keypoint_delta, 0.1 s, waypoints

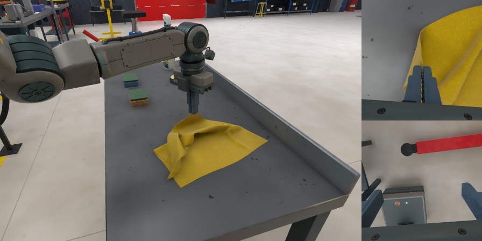R 425 175 -177, 0 100 0, 29 0 -96, 110. L 34 315 586, 4 100 2, 71 -2 -71, 2. Camera 1260, -1 52 86, 100 1 0

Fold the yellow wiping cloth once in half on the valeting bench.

R500500500501500501501501501 L539477466514499502501501501
